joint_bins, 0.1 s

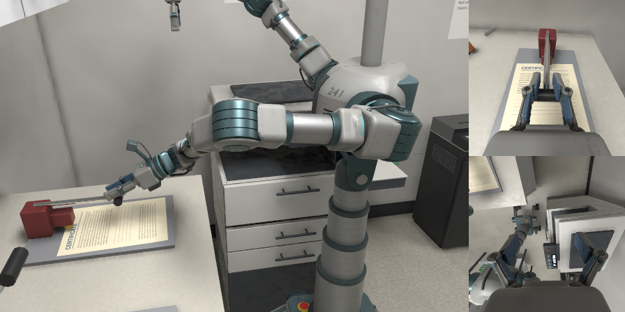R joints -34 147 49 52 128 -113 10, 498 -376 474, 0 0 -100, 0 -100 0, 96. L joints 104 10 -128 88 -152 63 -62, 688 46 119, 91 6 -40, 7 -100 0, 26. Torso joints 394. Base. Camera 418 971 662, -6 -89 -45, -100 9 -3

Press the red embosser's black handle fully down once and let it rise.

128 128 128 128 128 128 128 255 128 128 128 128 128 128 128 67 128 128 128 128
